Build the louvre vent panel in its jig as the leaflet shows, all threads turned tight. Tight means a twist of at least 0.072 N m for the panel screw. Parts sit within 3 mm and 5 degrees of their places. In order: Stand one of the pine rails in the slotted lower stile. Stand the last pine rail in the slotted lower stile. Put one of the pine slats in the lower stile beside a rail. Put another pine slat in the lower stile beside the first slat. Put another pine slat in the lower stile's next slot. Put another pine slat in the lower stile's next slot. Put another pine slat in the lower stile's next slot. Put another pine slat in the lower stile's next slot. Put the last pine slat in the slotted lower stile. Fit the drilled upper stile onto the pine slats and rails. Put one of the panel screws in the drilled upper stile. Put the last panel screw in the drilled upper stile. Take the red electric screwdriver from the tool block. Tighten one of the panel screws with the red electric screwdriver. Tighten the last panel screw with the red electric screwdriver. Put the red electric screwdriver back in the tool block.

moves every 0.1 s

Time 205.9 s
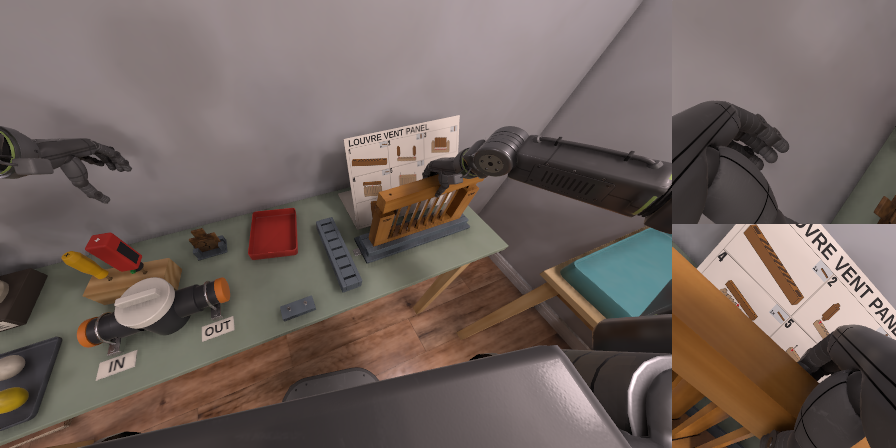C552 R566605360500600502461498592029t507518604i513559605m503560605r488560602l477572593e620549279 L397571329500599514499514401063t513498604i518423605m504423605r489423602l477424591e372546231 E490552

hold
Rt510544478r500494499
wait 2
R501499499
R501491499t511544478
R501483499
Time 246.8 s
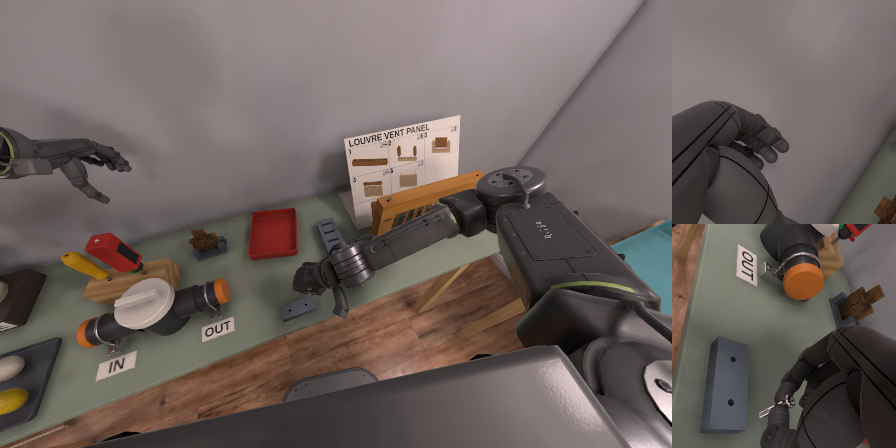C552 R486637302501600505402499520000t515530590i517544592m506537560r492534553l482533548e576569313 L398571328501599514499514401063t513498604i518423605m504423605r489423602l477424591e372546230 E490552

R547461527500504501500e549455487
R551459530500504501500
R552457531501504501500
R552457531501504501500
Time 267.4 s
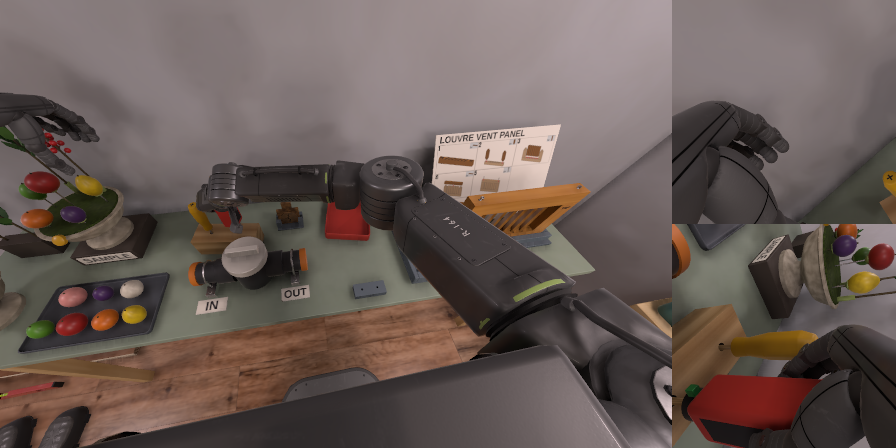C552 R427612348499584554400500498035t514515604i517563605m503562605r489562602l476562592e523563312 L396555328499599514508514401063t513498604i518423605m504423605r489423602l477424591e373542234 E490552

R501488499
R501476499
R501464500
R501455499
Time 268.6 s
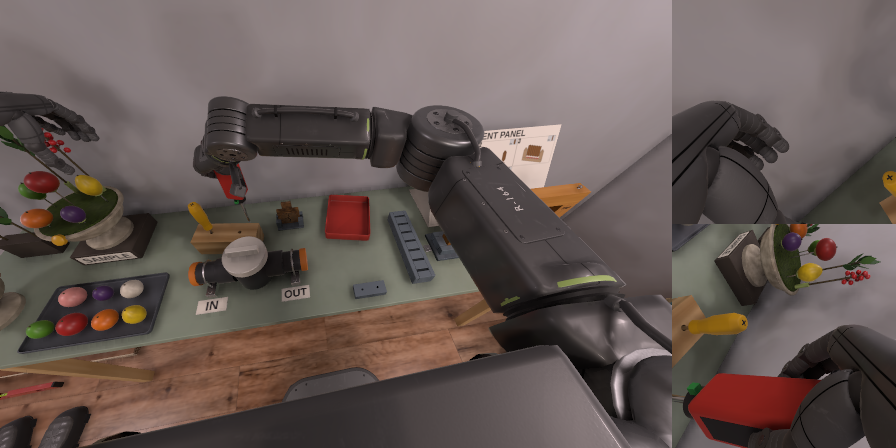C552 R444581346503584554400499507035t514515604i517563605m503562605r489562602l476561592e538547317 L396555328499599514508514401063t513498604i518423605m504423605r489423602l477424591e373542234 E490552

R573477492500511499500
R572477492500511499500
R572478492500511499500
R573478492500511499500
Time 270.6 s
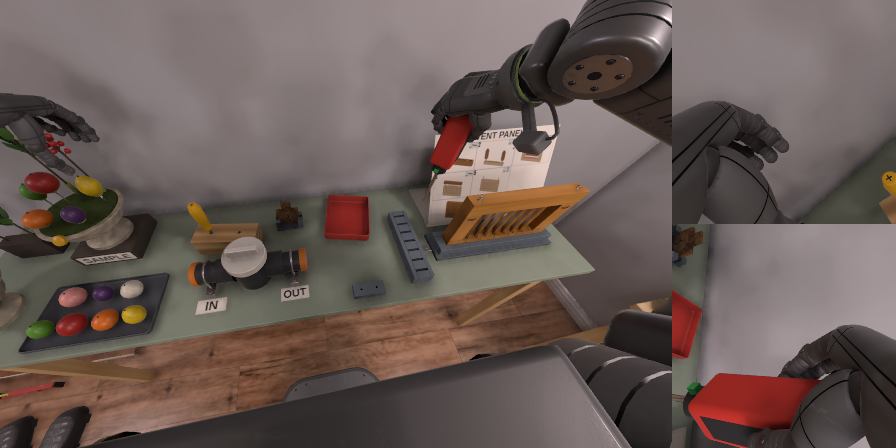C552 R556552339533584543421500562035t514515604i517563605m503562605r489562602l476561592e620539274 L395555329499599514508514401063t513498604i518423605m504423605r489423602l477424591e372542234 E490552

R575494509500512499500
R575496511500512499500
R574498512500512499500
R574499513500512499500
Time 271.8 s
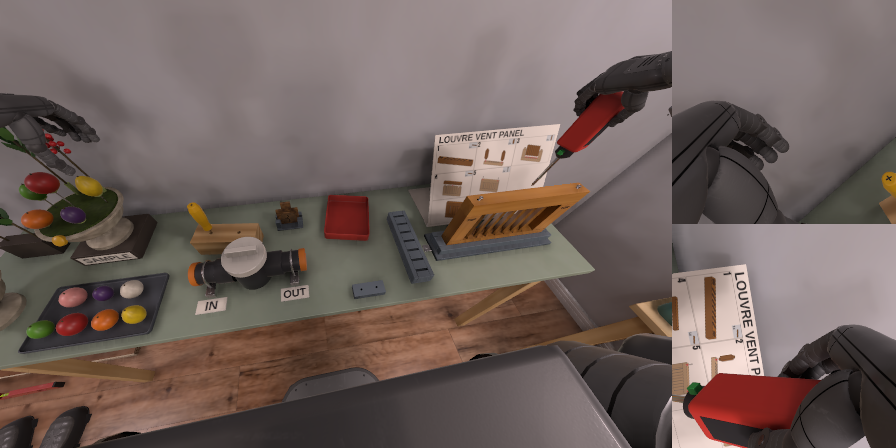C552 R626551351547584527450501587035t514515604i517563605m503562605r489562602l476561592e627550257 L395555329499599514508514401063t513498604i518423605m504423605r489423602l477424591e372542234 E490552

R574498514501512499500
R573499514500512499500
R570499513500512499500
R563499511500511498500
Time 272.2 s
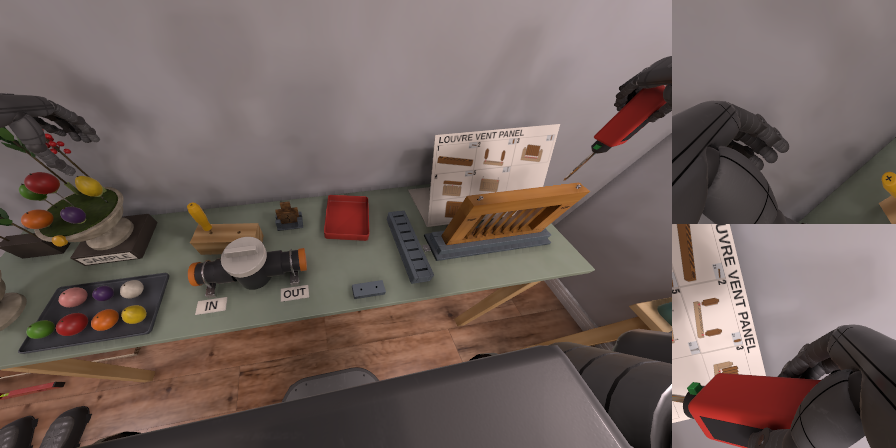C552 R648551356550584520461501592035t514515604i517563605m503562605r489562602l476561592e626548261 L395555329499599514508514401063t513498604i518423605m504423605r489423602l477424591e372542234 E490552

R551498508500509498500
R538498506500507498500
R523498503
hold
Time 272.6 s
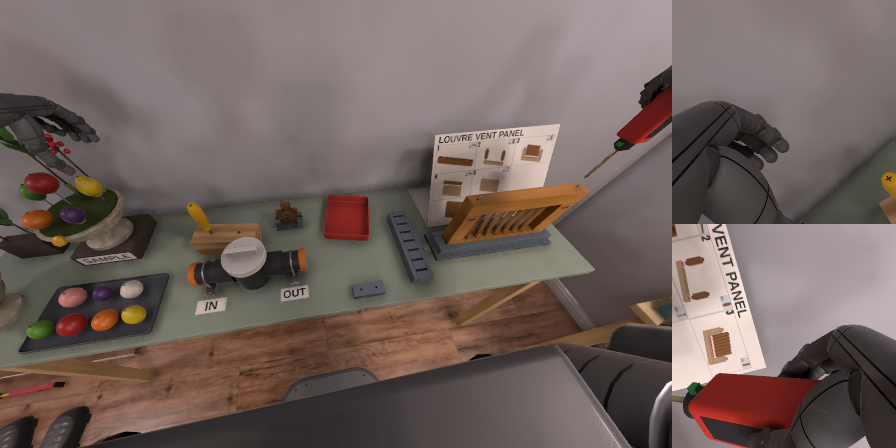C552 R660551358552584517468501595035t514515604i517563605m503562605r489562602l476561592e624545267 L395555329499599514508514401063t513498604i518423605m504423605r489423602l477424591e372542234 E490552

hold
hold
hold
hold
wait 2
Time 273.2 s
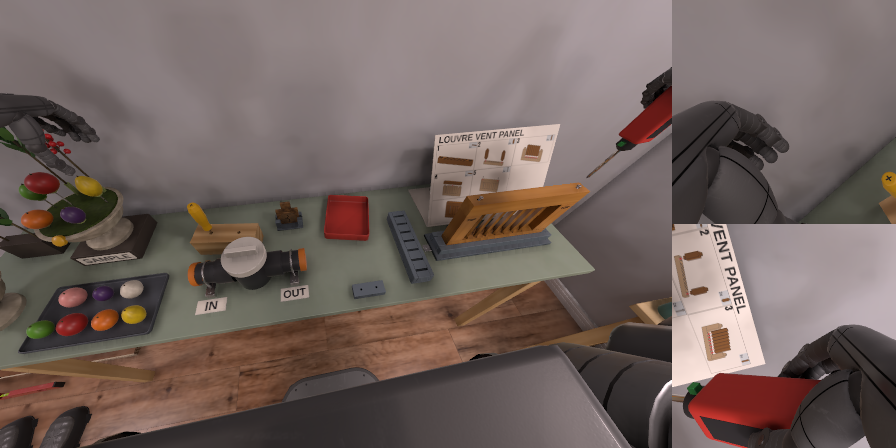C552 R661551358553583516468502595035t514515604i517563605m503562605r489562602l476561592e624545267 L395555329499599514508514401063t513498604i518423605m504423605r489423602l477424591e372542234 E490552

R497497498
R496497498
hold
hold
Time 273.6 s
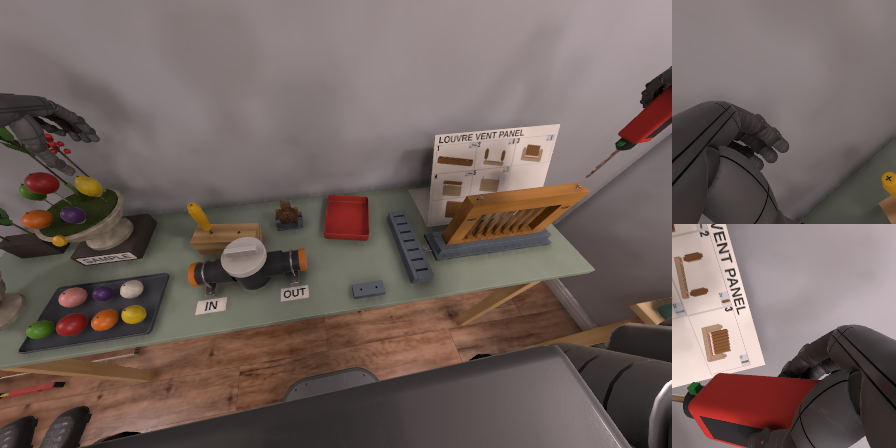C552 R661551358553583516468502595035t514515604i517563605m503562605r489562602l476561592e624545267 L395555329499599514508514401063t513498604i518423605m504423605r489423602l477424591e372542234 E490552

hold
hold
E490499
E465496
E432491
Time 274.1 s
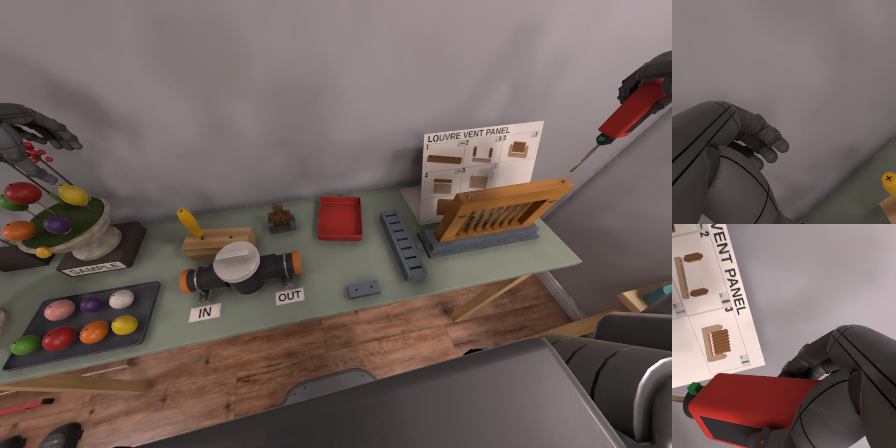C552 R650551369551583520461502592035t514515604i517563605m503562605r489562602l476561592e621545276 L388555320498599514515514402063t513498604i518423605m504423605r489423602l477424591e372543224 E486551

E405487
E393485
E401486
E429490
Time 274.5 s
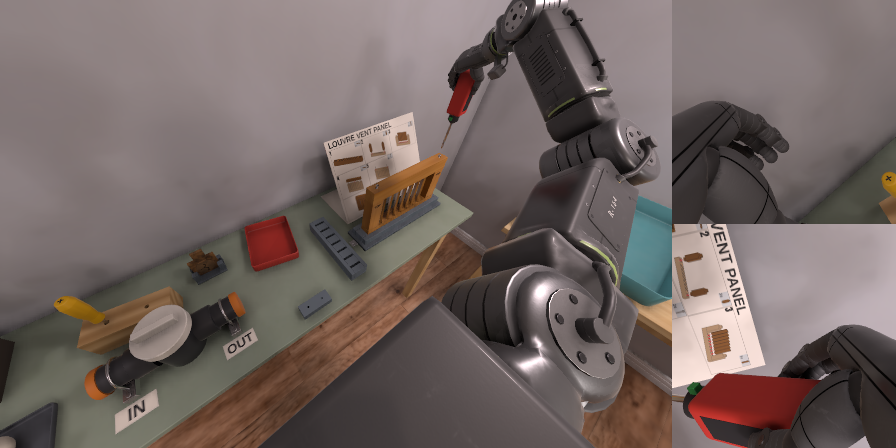C548 R579552418538583540426502568035t514515604i517563605m503562605r489562602l476561592e590547321 L360556265492599511554514417063t513498604i518423605m504423605r489423602l477424591e385544170 E461548

hold
hold
hold
hold
hold
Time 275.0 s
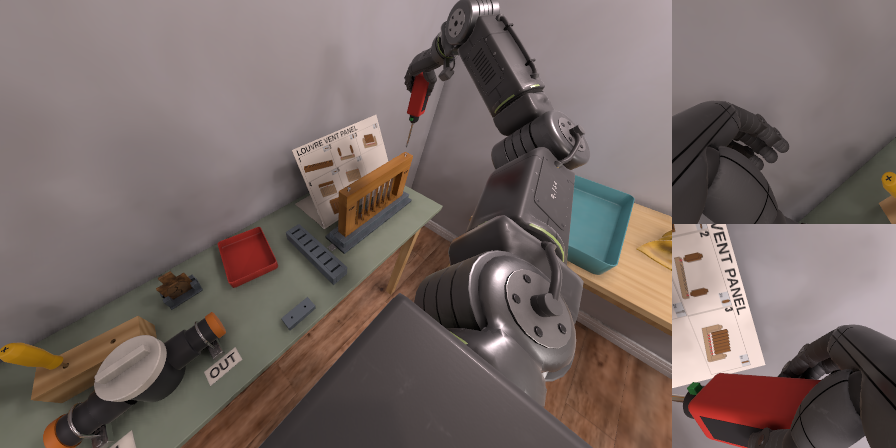C548 R561553424534583543421502561035t514515604i517563605m503562605r489562602l476561592e582547328 L357556252491599511562514423063t513498604i518423605m504423605r489423602l477424591e391544160 E456547

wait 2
R500501498
R500504498
R501506498
R501507498
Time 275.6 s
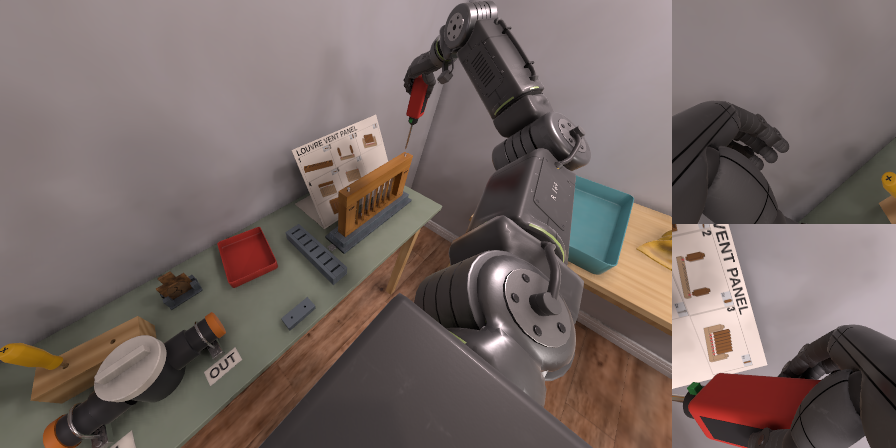C548 R561554424534583543421501561035t514515604i517563605m503562605r489562602l476561592e582547328 L357556252491599511562514423063t513498604i518423605m504423605r489423602l477424591e391544160 E456547

R501507497
R500507497
R500505497500500499500
R500502498
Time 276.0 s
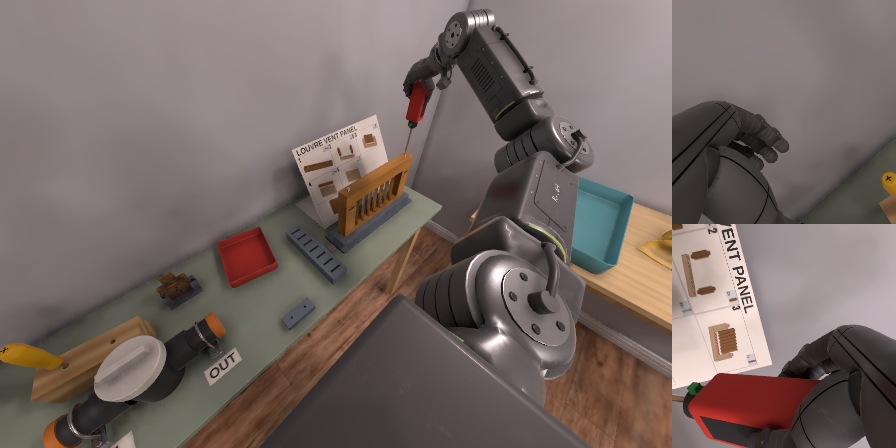C548 R561557424535583543421502561035t514515604i517563605m503562605r489562602l476561592e583548327 L357556252491599511562514423063t513498604i518423605m504423605r489423602l477424591e391544160 E456547

hold
R500498498500500500500
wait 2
R500499498
R501501498
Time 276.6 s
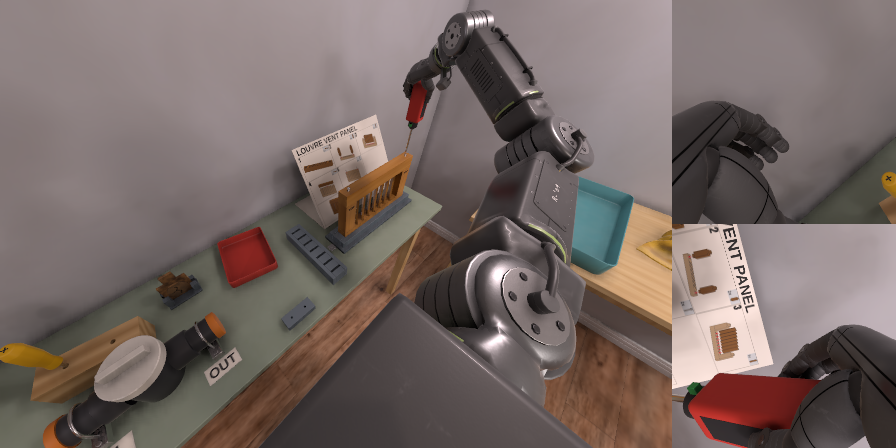C548 R562558424535583543421502561035t514515604i517563605m503562605r489562602l476561592e583548327 L357556252491599511562514423063t513498604i518423605m504423605r489423602l477424591e391544160 E456547

R501503498
R500503498
R500504498
R500504498
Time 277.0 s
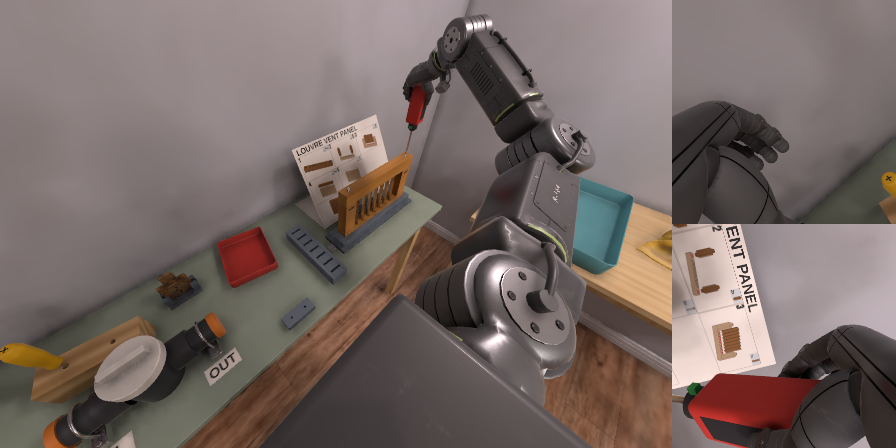C548 R562559424535583543421502561035t514515604i517563605m503562605r489562602l476561592e584549327 L357556252491599511562514423063t513498604i518423605m504423605r489423602l477424591e391544160 E456547

R500504498
R500506498
hold
hold
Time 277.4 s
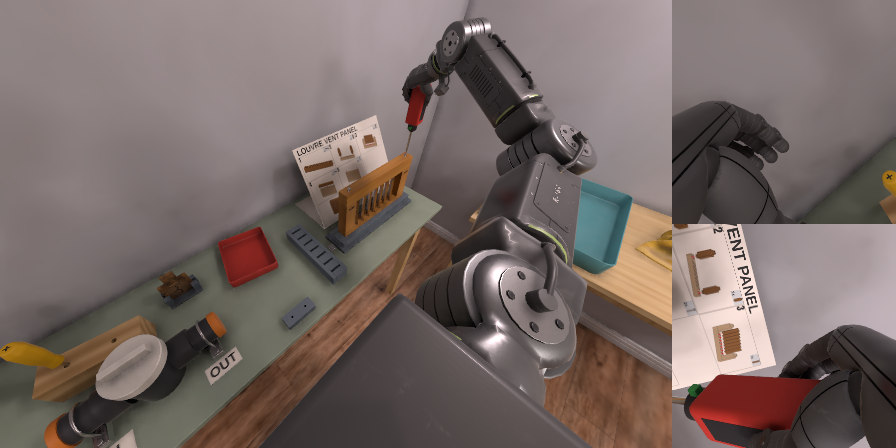C548 R561560424535583544421502561035t513515604i516563605m502562605r489562602l476561592e584549328 L357557252491599511562514423063t513498604i518423605m504423605r489423602l477424591e391544161 E456547

hold
hold
hold
hold
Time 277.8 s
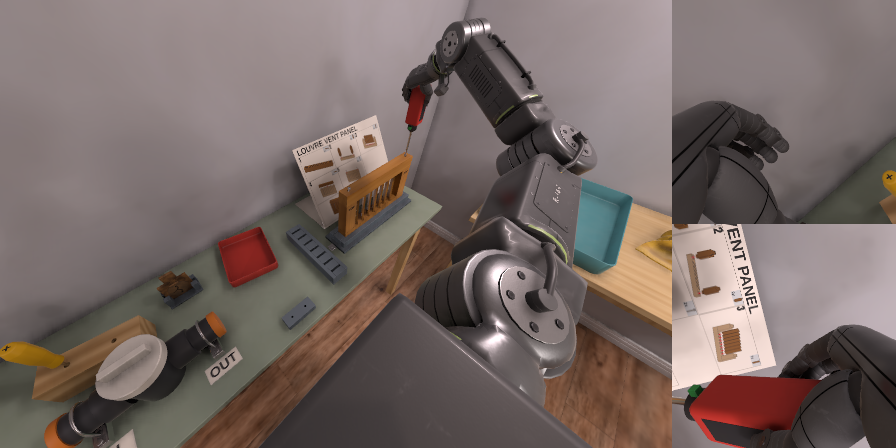C548 R561560424535583544421502561035t513515604i516563605m502562605r489562602l476561592e584549327 L357557252491599511562514423063t513498604i518423605m504423605r489423602l477424591e391544161 E456547

hold
hold
hold
hold
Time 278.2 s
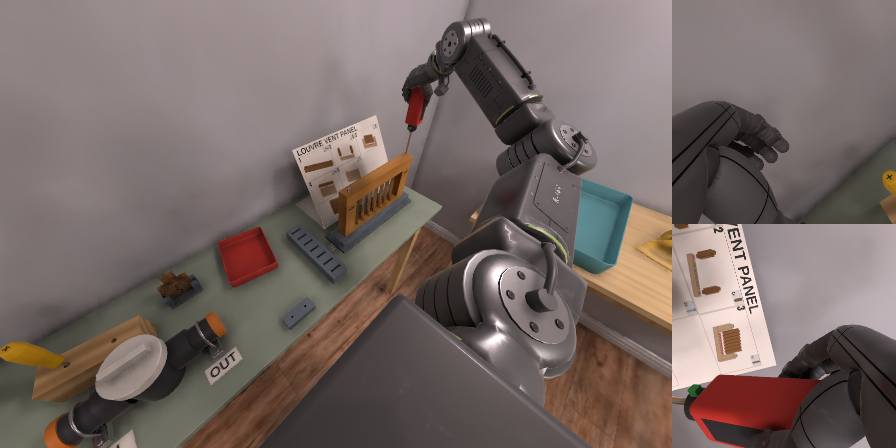C548 R561560424535583544421502561035t513515604i516563605m502562605r489562602l476561592e584549327 L357557252491599511562514423063t513498604i518423605m504423605r489423602l477424591e391544161 E456547

hold
hold
hold
hold
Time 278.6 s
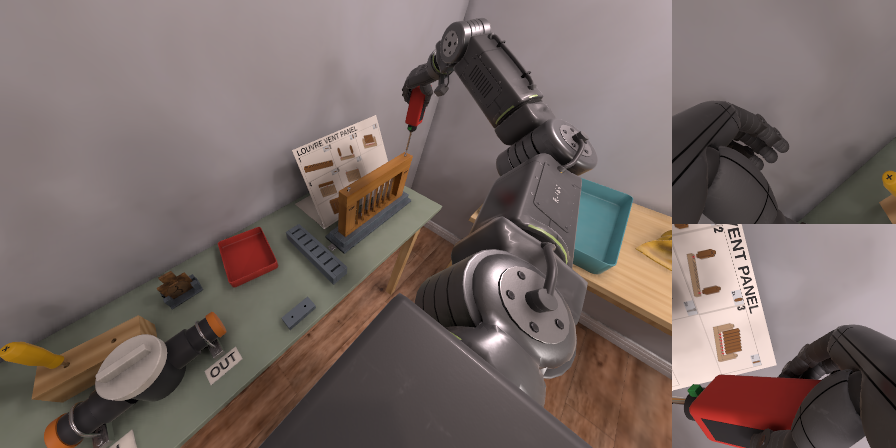C548 R561560424535583543421502561035t513515604i516563605m502562605r489562602l476561592e584549327 L357557252491599511562514423063t513498604i518423605m504423605r489423602l477424591e391544161 E456547

hold
hold
hold
hold
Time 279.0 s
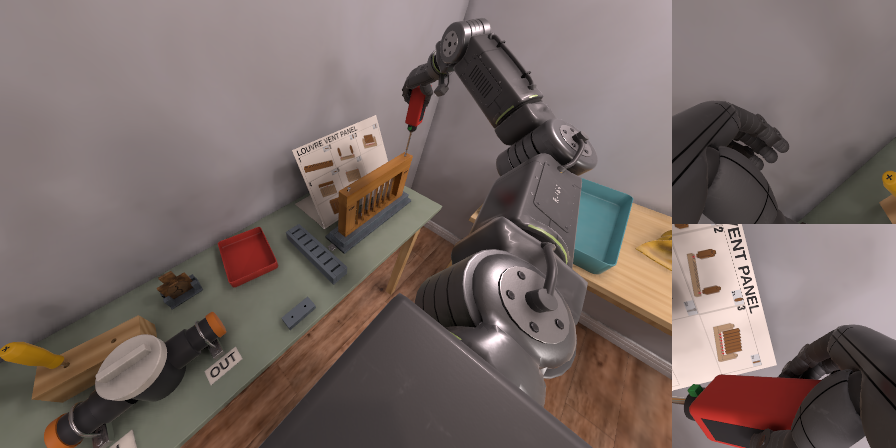C548 R561560424535583543421502561035t513515604i516563605m502562605r489562602l476561592e584549327 L357557252491599511562514423063t513498604i518423605m504423605r489423602l477424591e391544161 E456547

hold
hold
hold
hold
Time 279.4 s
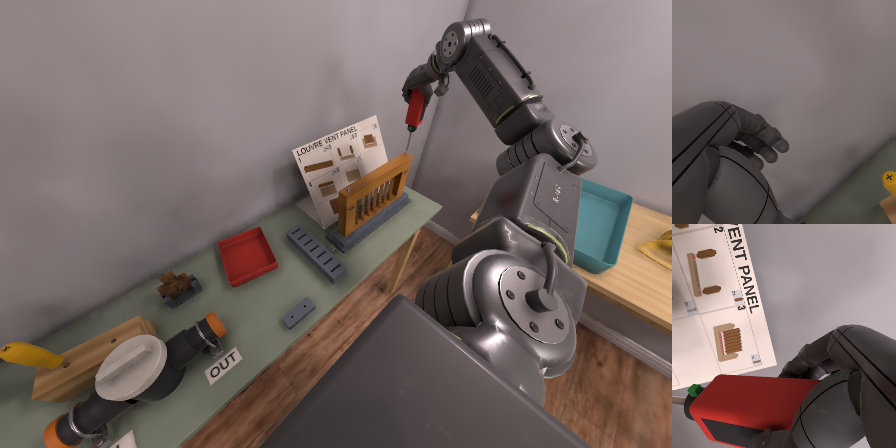C548 R561560424535583543421502561035t513515604i516563605m502562605r489562602l476561592e584549327 L357556252491599511562514423063t513498604i518423605m504423605r489423602l477424591e391544161 E456547

hold
hold
hold
hold
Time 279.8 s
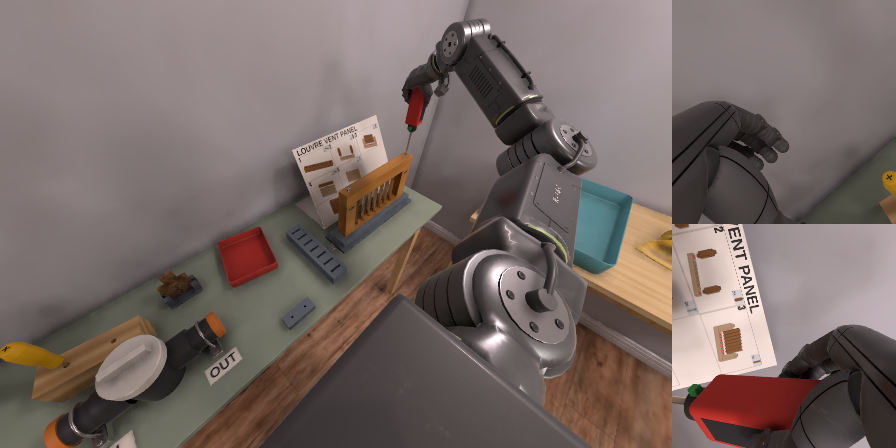C548 R561560424535583543421502561035t513515604i516563605m502562605r489562602l476561592e584549327 L357556252491599511562514423063t513498604i518423605m504423605r489423602l477424591e391544161 E456547

hold
hold
hold
hold
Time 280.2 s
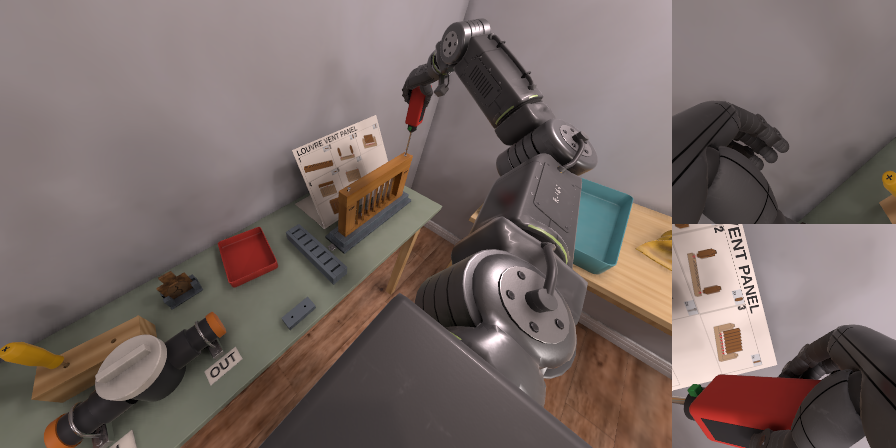C548 R561560424535583543421502561035t513515604i516563605m502562605r489562602l476561592e584549327 L357556252491599511562514423063t513498604i518423605m504423605r489423602l477424591e391544161 E456547

hold
hold
hold
hold
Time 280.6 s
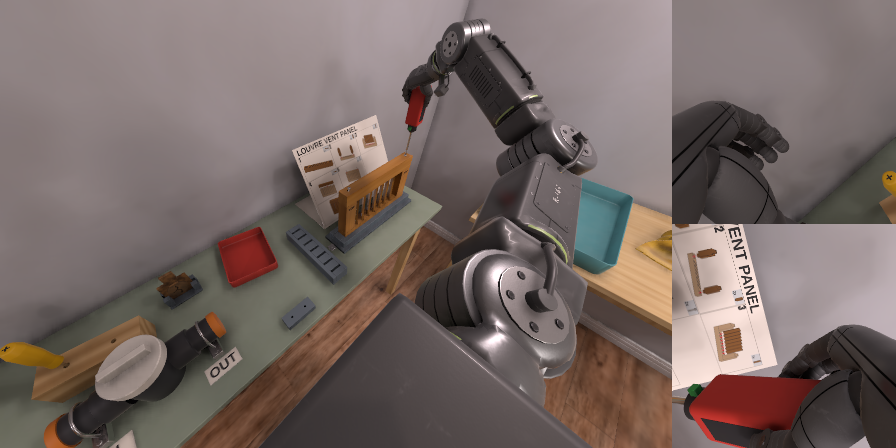C548 R561560424535583543421502561035t513515604i516563605m502562605r489562602l476561592e584549327 L357556252491599511562514423063t513498604i518423605m504423605r489423602l477424591e391544161 E456547

hold
hold
hold
hold
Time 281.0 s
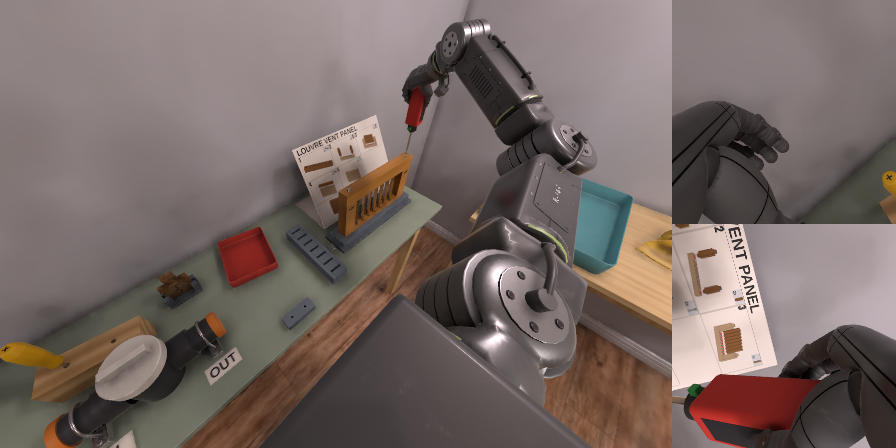C548 R562560424535583543421502561035t513515604i516563605m502562605r489562602l476561592e584549327 L357556252491599511562514423063t513498604i518423605m504423605r489423602l477424591e391544161 E456547

hold
hold
hold
hold
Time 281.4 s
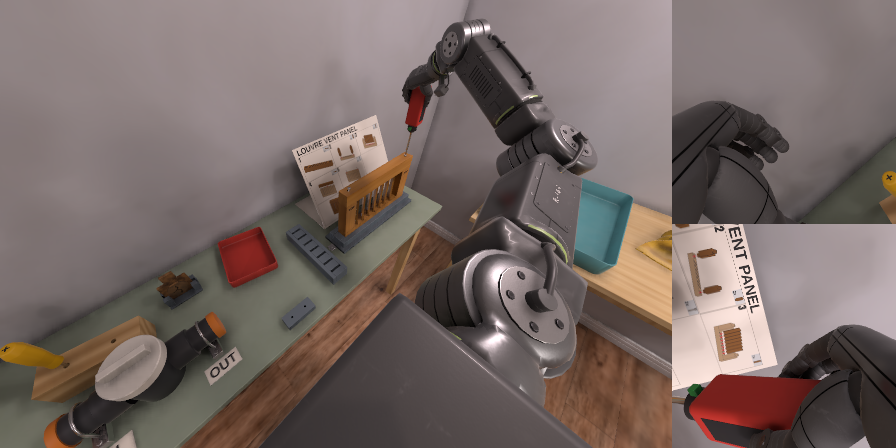C548 R562560424535583543421502561035t513515604i516563605m502562605r489562602l476561592e584549327 L357556252491599511562514423063t513498604i518423605m504423605r489423602l477424591e391544161 E456547

hold
hold
hold
hold
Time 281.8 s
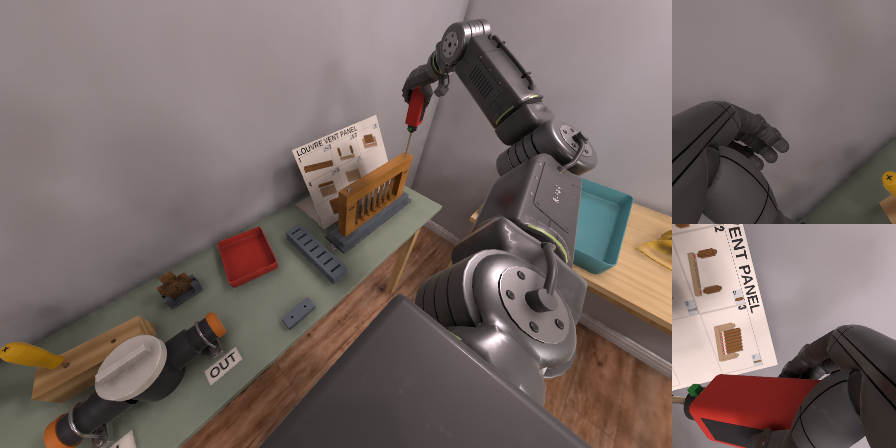C548 R562560424535583543421502561035t513515604i516563605m502562605r489562602l476561592e584549327 L357556252491599511562514423063t513498604i518423605m504423605r489423602l477424591e391544161 E456547

hold
hold
hold
hold
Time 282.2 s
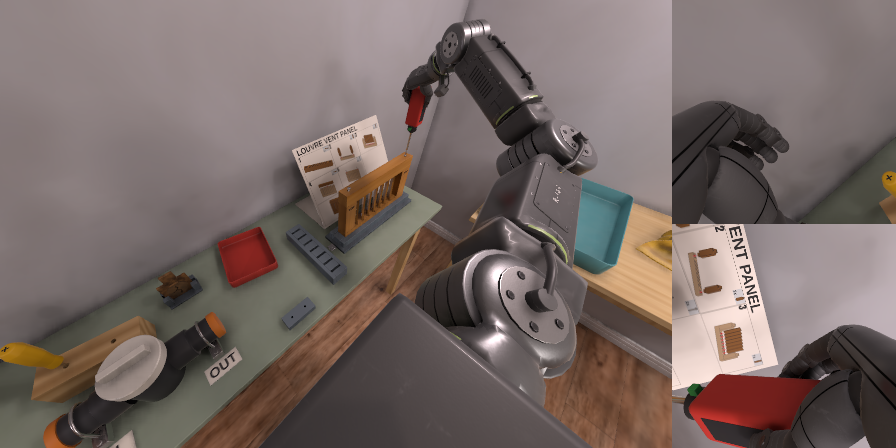C548 R562560424535583543421502561035t513515604i516563605m502562605r489562602l476561592e584549327 L357556252491599511562514423063t513498604i518423605m504423605r489423602l477424591e391544160 E456547

hold
hold
hold
hold
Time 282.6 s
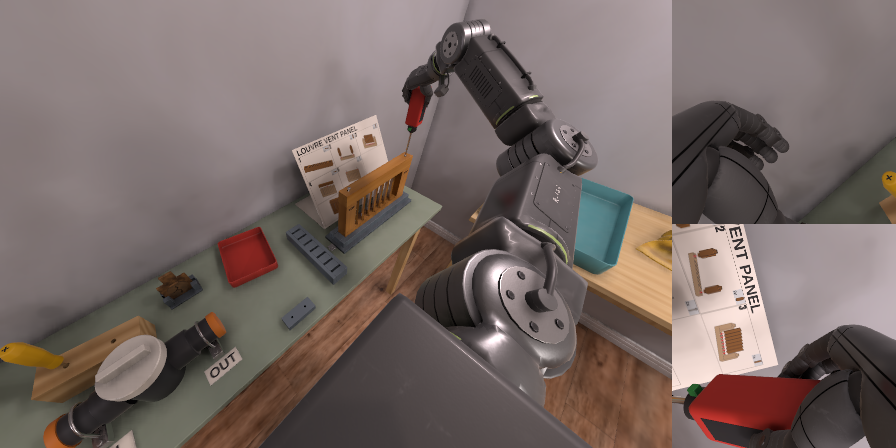C548 R562560424535583543420502561035t513515604i516563605m502562605r489562602l476561592e584549327 L357556252491599511562514423063t513498604i518423605m504423605r489423602l477424591e391544161 E456547

hold
hold
hold
R501502499
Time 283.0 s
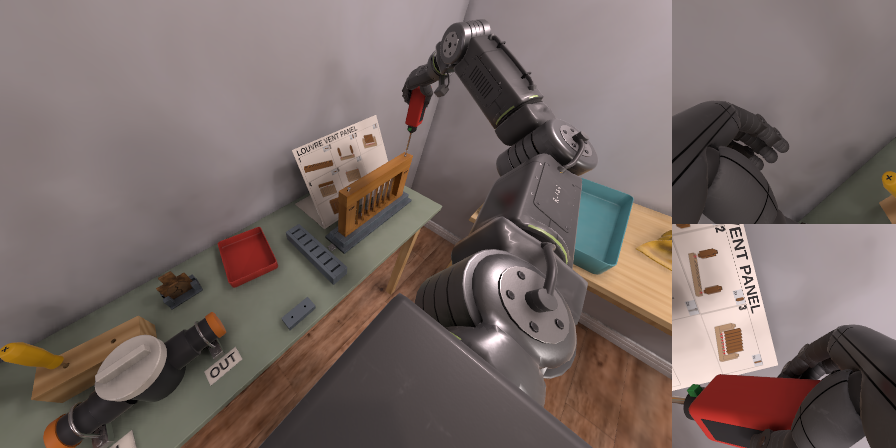C548 R562560424535583543420502560035t513515604i516563605m503562605r489562602l476562592e584549327 L357556252491599511562514423063t513498604i518423605m504423605r489423602l477424591e391544160 E456547

hold
hold
hold
hold
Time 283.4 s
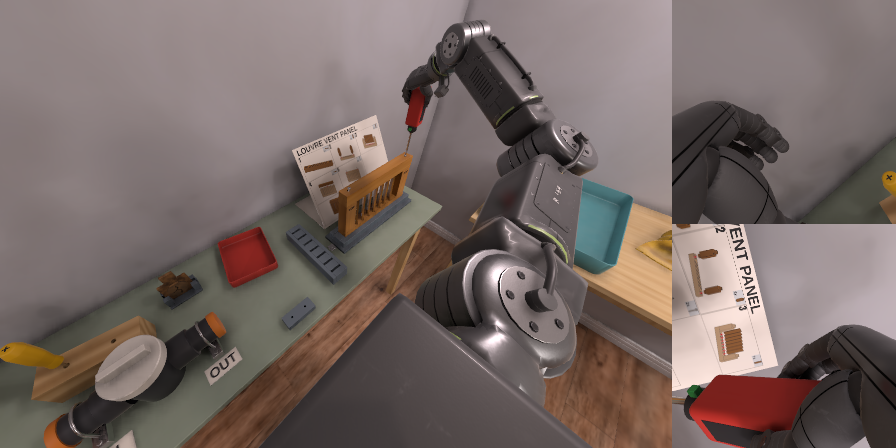C548 R561561424535583543420502560035t512514604i517562605m503562605r489563602l476562592e585549327 L357556252491599511562514423063t513498604i518423605m504423605r489423602l477424591e391544161 E456547

hold
hold
hold
R502502500
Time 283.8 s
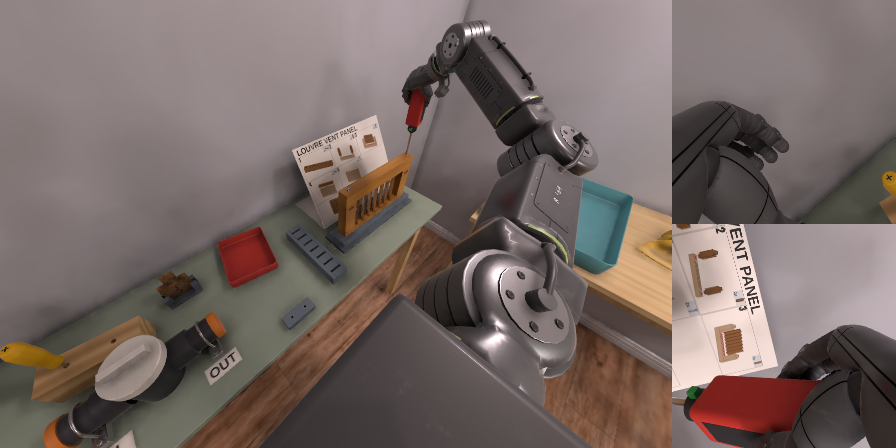C548 R561561424534583544420502560035t511514604i517562605m503562605r489563602l476562592e585549327 L357556252491599511562514423063t513498604i518423605m504423605r489423602l477424591e391544161 E456547

hold
hold
hold
hold
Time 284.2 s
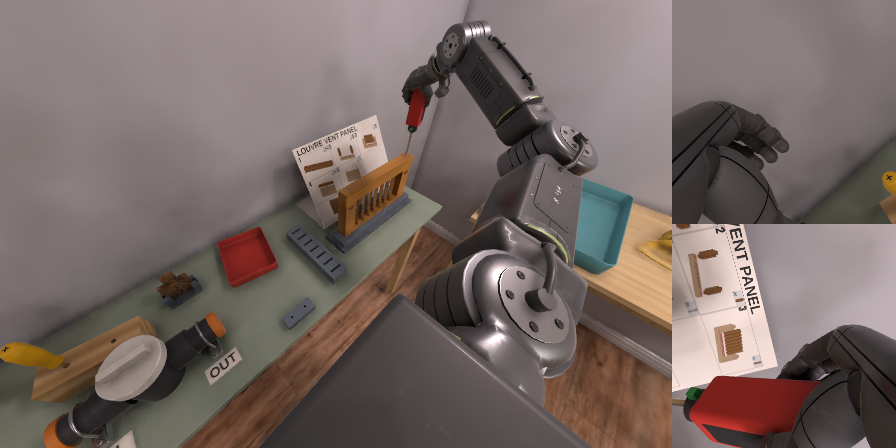C548 R562561424534583544420501560036t510514604i517561605m503562605r489563602l476563592e585549327 L357556252491599511562514423063t513498604i518423605m504423605r489423602l477424591e391544161 E456547

hold
R501502499
hold
hold
